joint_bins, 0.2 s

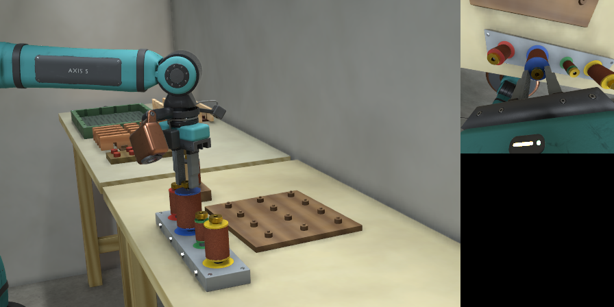R joints 14 -15 110 0 85 133, 490 -107 138, 0 0 -100, 55 -84 0, 30. Camera 338 -1430 517, 18 95 -24, 98 -19 -5

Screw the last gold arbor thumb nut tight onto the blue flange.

129 128 128 128 127 42 70
